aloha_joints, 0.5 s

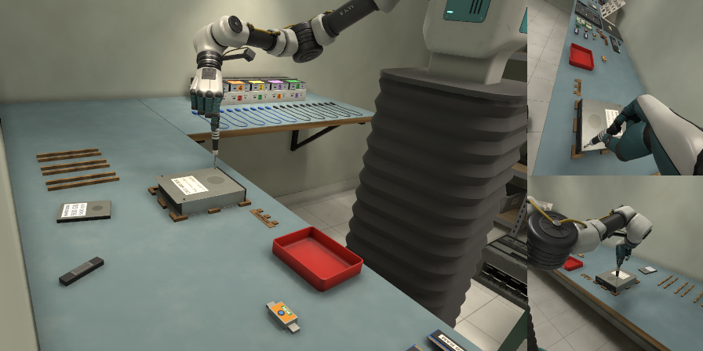R joints 4 54 96 86 -70 -49, 424 -394 958, 2 8 -100, 63 77 8, 2, tips 21 36 123, 16 61 125, 7 45 63, -10 43 57, -20 38 54. Torso joints 456. Base. Camera 978 338 1226, -66 -64 -40, -72 68 9
[0.065, 0.939, 1.682, 1.498, -1.221, -0.850, 0.02, 0.021, 0.036, 0.123, 0.016, 0.061, 0.125, 0.007, 0.045, 0.063, -0.010, 0.043, 0.057, -0.020, 0.038, 0.054, 0.456, 0.000, 0.000, 0.000]

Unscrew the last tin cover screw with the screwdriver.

[0.062, 0.928, 1.673, 1.489, -1.224, -0.858, 0.00, 0.018, 0.063, 0.111, 0.021, 0.032, 0.112, 0.007, 0.045, 0.063, -0.010, 0.042, 0.057, -0.020, 0.038, 0.054, 0.456, 0.000, 0.000, 0.000]
